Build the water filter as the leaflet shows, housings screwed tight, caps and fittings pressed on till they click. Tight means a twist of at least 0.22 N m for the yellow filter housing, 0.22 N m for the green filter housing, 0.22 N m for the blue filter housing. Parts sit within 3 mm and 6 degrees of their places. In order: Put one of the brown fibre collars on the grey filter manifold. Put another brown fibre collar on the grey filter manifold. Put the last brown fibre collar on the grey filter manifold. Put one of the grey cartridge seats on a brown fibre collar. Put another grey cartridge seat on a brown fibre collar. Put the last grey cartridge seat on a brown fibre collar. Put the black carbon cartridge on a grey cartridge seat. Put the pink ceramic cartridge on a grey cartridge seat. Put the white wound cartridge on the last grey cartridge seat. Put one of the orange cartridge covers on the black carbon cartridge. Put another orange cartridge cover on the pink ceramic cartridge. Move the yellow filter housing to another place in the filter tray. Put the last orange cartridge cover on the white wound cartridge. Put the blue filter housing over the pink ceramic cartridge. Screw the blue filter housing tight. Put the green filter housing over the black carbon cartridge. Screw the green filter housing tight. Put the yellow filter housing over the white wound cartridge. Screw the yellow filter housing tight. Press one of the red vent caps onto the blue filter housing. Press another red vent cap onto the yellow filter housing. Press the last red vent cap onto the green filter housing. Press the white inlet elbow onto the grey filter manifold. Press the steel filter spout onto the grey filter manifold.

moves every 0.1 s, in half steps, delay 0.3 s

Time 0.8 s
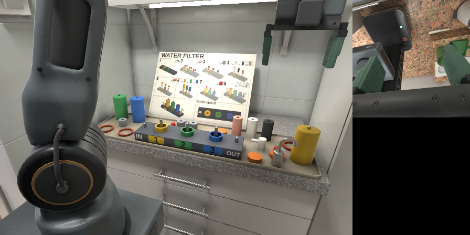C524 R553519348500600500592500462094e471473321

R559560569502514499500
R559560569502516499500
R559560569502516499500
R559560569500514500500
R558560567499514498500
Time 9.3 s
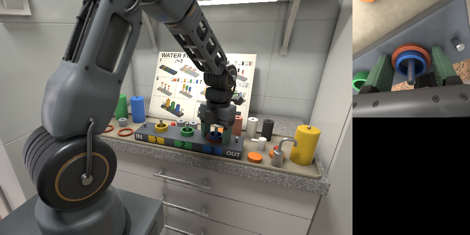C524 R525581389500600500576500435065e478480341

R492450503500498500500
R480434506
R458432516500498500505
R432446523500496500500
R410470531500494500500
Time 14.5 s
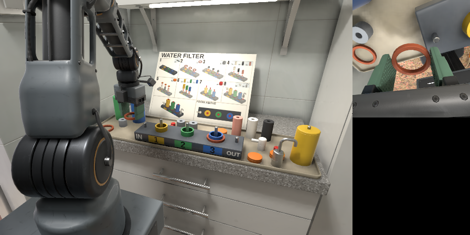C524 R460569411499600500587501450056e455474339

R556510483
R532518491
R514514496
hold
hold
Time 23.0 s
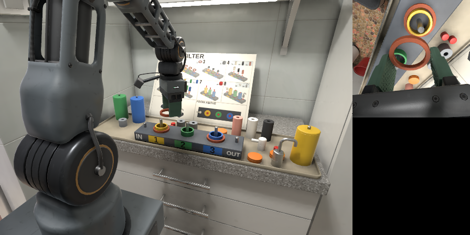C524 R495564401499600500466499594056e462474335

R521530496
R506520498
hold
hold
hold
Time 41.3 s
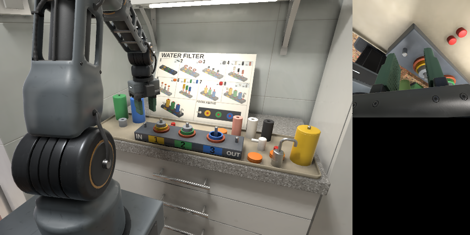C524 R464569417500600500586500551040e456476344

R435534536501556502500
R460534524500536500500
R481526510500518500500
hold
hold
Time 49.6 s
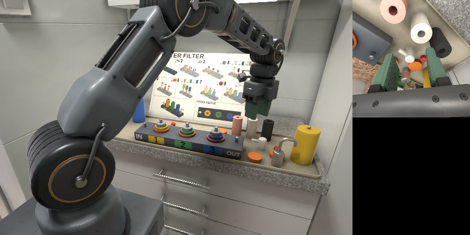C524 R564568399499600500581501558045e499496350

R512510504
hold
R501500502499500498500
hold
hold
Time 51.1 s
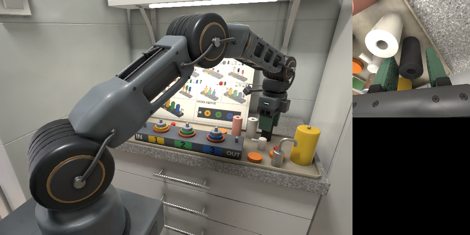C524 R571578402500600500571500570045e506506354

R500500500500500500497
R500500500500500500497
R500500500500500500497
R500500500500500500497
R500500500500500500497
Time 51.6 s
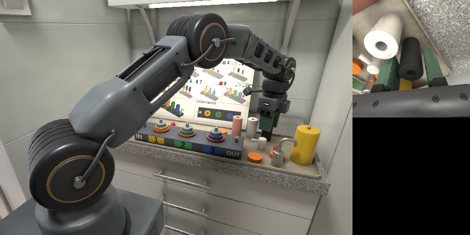C524 R572579402500600500571500570037e506507354

R500500500500500500497
R500500500500500500497
R500500500500500500497
R500496500
R500482500500500500497
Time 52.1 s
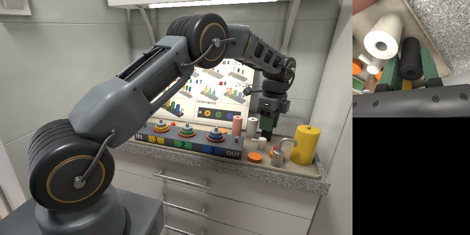C524 R572579402500600500571500570031e506507354

R500462500
R498438501
R496422501
R480412499
R462414496
R435434495
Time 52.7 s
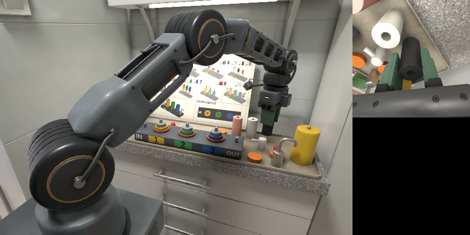C524 R571572402500600500571500570031e505504353

R413462495
R400486494
R397498493
R396504494
R396506494
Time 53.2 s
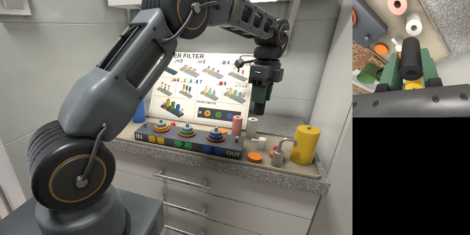C524 R559554401500600500571500570031e494491348

R395508493
R396506492
R397506493
R399506495
R410508494
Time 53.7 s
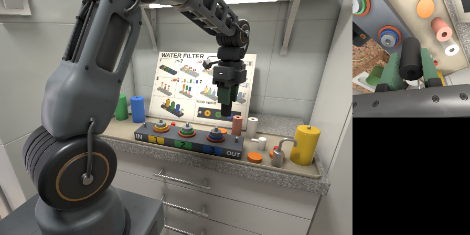C524 R529555399500600500571500570031e473477339

R427508495
R450512497501500502500
R467512498
R483508499
hold
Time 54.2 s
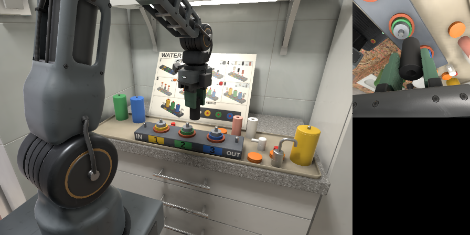C524 R506557397500600500571500570031e463473332

hold
hold
R503504501
R503508501499500498500
R503512501
R501512502
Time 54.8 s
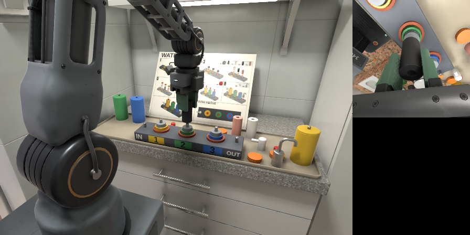C524 R503559397500600500571500570031e463473332

R500512500
R500514500
R500516500
R500512500
R500508500500500500497
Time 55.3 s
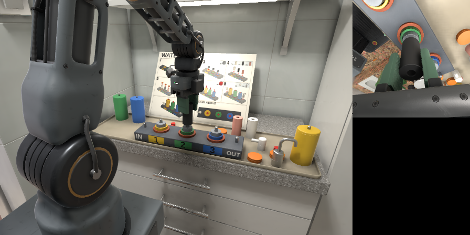C524 R503562397500600500571500570030e463473333

hold
hold
R500502500
hold
hold
R500502500500500500510
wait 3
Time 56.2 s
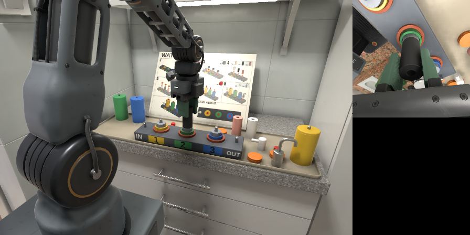C524 R503564397500600500571500570030e464474334

hold
hold
R500490500
R500474500
R502452499
R503432501
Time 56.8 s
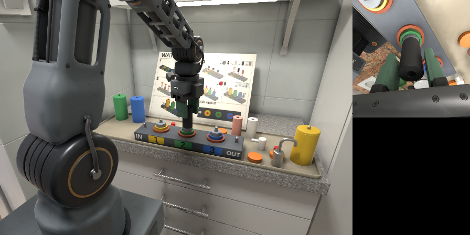C524 R503563397500600500571500570040e464474334

R522438507498500501505
R554468517
R580506524
R589532526
R589544526
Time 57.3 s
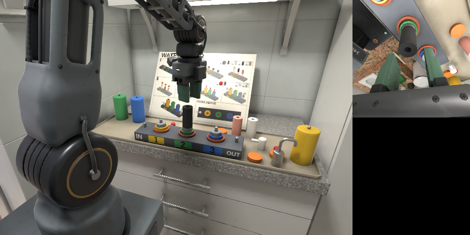C524 R506551398500600500571500570040e462473331

R589548526
R589548526502500499500
R589548526
R582546523
R568542520
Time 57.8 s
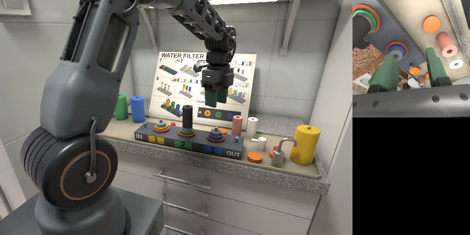C524 R529559405499600499571501570045e476480343

R551534516
R534528511
R518520505
R508510502
hold
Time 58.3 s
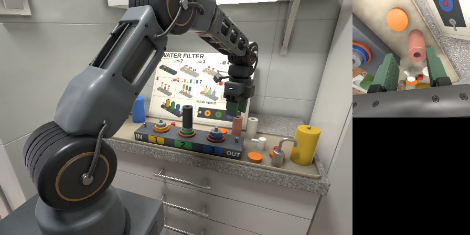C524 R546569410499600499571501570045e490491353

R500500500
hold
R498506501
R498516501501500502500
R499524498
R499528498
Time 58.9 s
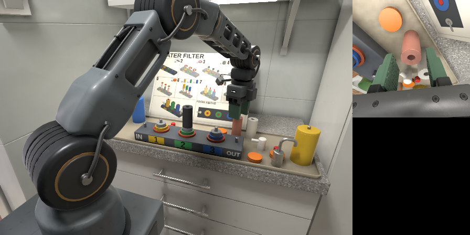C524 R548572411500600500571500570045e492493354

R500526500
R500520500
R500512500502500499497
R500508500
hold
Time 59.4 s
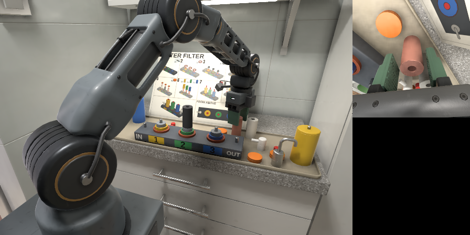C524 R548578411499600500571501570045e493495355

hold
R500500500500500500497
R500500500500500500497
R500500500500500500497
R500500500500500500497
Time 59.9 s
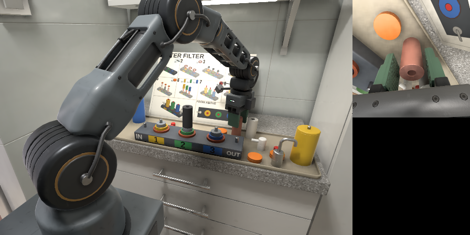C524 R548579411500600501571500570041e493495355

R500500500500500500497
R500500500500500500497
R500500500500500500497
R500500500500500500497
R500500500500500500497
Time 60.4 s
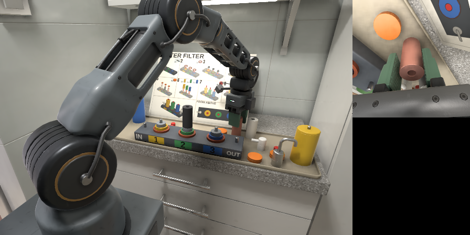C524 R548579411500600501571500570033e493495355

hold
R499490498498500501497
R495476496
R488456489
R476442478
R463438465
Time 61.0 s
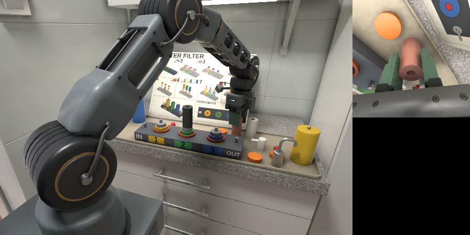C524 R548578410499600500571501570031e493495355

R450440454
R443444446
R438448442
R442458445
R448474450
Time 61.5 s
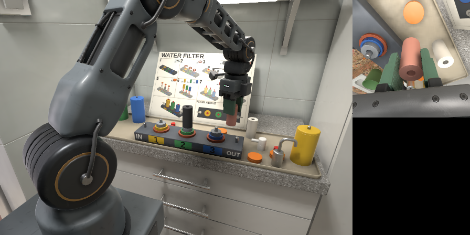C524 R537562400499600500571500570031e482482344

R461494463
R476512478
R489516491
hold
hold
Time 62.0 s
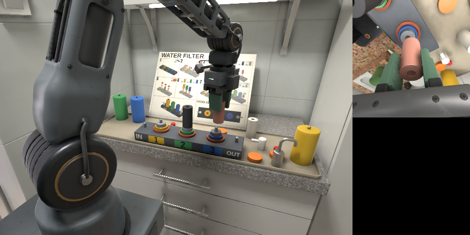C524 R526557390499600500571500570031e471475334

R500500500
hold
R500502500
R501506497
R501510497502500499500
R502512499
R501512502
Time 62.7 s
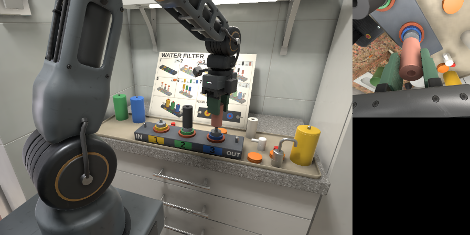C524 R525559389499600500571501570030e471475334

R500512500
R500514500
R500514500
R500512500500500500497
hold
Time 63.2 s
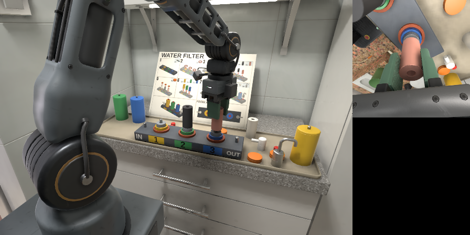C524 R525562389500600501571500570030e471475334

hold
hold
hold
hold
R500502500500500500510
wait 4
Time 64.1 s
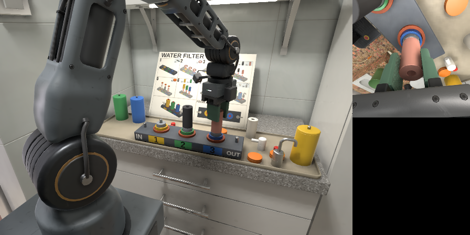C524 R525564389500600501571500570030e472476335

hold
R500488500
R500470500
R503448501
R507428503
R526438514500500500505
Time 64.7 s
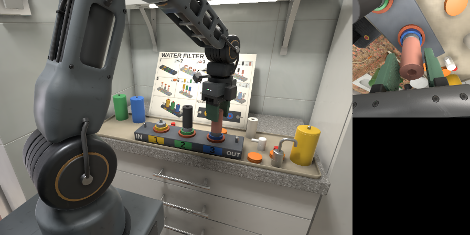C524 R525561389500600501571500570040e471475334

R558478529
R583520543
R592542545
R589550544
R589556544
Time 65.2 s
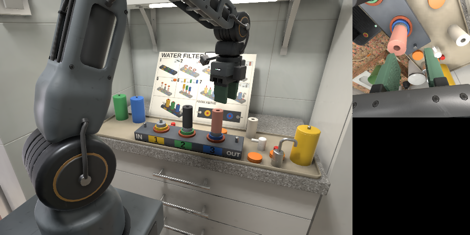C524 R533551393500600501571500570040e473476335

R580556541
R564556532499500498500
R542550520
R522542512
R509528506
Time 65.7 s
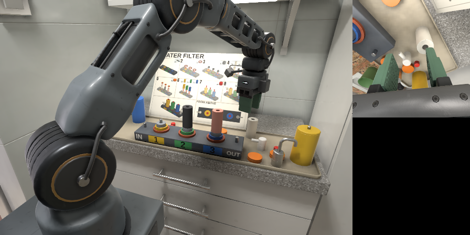C524 R557565405499600500571500570045e495494351

hold
R500504500
hold
hold
R500510500
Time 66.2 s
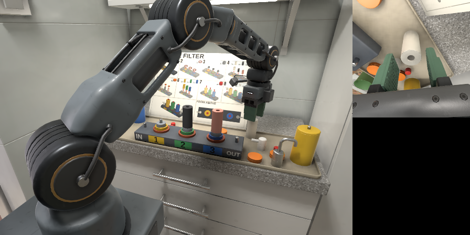C524 R560571406500600500571500570045e498498354

R500520500
R500528500
R500530500
R500524500
R500518500500500500497
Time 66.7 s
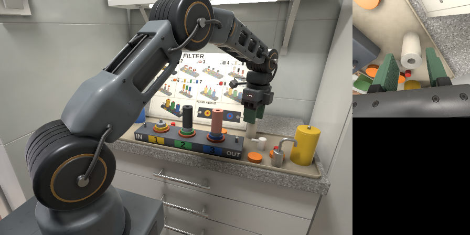C524 R560575406500600500571500570045e498499354

hold
R500504500
R500502500500500500497
hold
R500500500500500500497
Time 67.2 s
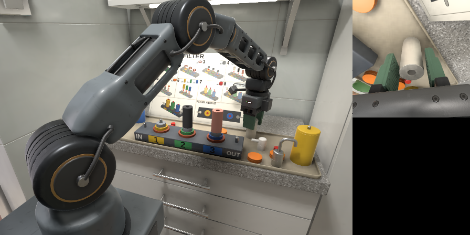C524 R560579406500600500571500570042e499500355

hold
R500498500500500500497
hold
R500500500500500500497
hold
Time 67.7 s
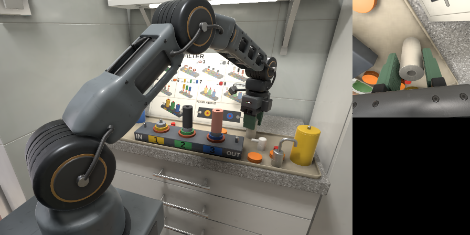C524 R560579406500600500571500570033e499500355

R500500500500500500497
R500498500
R500482500
R500460500500500500497
R497434499
R493418500
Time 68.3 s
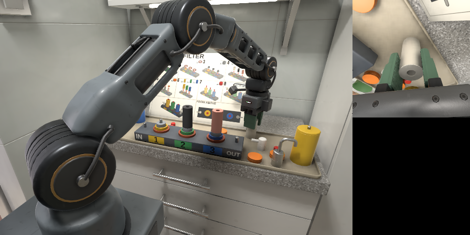C524 R560578406500600500571500570031e499500354

R471410500
R448414501
R423428500
R408448498
R396464499
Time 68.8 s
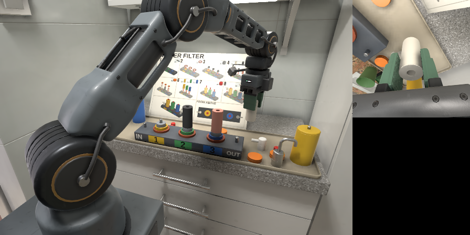C524 R556560406500600500571500570030e495494352

R395470500
R393474501
R392474499
R392474499
R393474501
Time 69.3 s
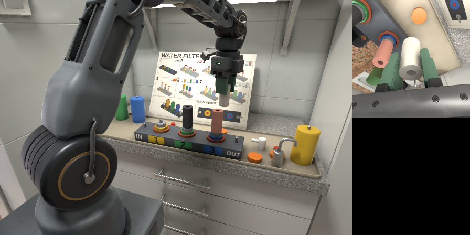C524 R531548406500600500571500570030e478481344

R393476501501500502500
R393476501
R392478499
R397490500
R415526501
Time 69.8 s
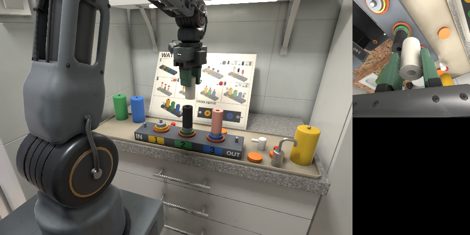C524 R503541406500600501571499570030e463474334

R439562502
R468580502
R488576500
R499558498
R502540499
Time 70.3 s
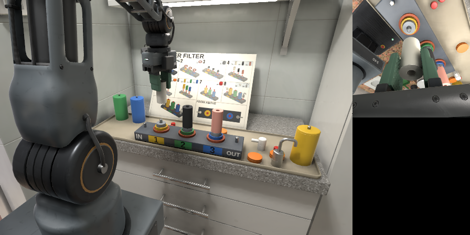C524 R481547405500600500571500570030e456472328

R500520500
hold
hold
hold
R502502499
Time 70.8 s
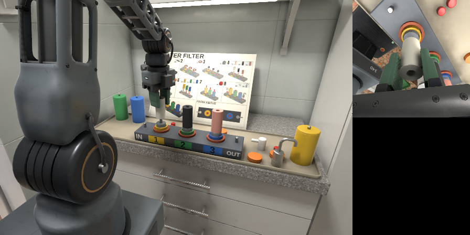C524 R481559405500600500571500570030e458473332

R502508499499498498500
R500510500
R500512500
R500512500
R500514500
R500514500
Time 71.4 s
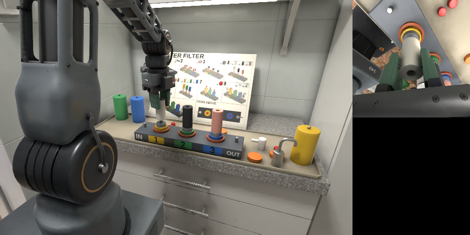C524 R481560405500600500570500571030e458473333

R500514500
hold
R500502500
hold
hold
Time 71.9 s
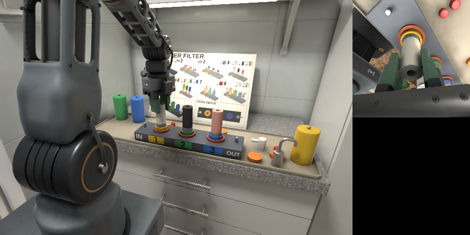C524 R481564405500600500570500571030e458473335

R500502500500500500510
hold
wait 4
R500490500
R500472500
R503450501
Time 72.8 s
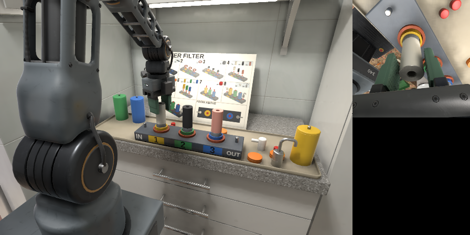C524 R481564405500600500570500571040e458473335

R507430500
R531440504500494500512
R566472509500484500500
R595502514498478501500
R605514515498476501500
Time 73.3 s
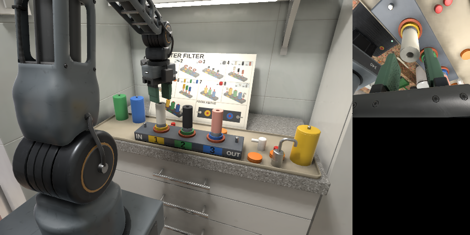C524 R483551406500600500569499572040e457472330

R604518513500476500500
R603520514502476499500
R604520516502476499500
R605520515499476498500
R601530515499478498500
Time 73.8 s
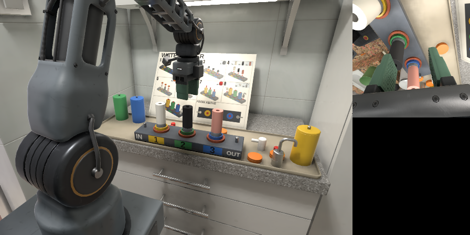C524 R509554409499600500553500585052e468476341

R593546513500480500500
R570566509502484499500
R542588506502490499500
R517594503
R504586502
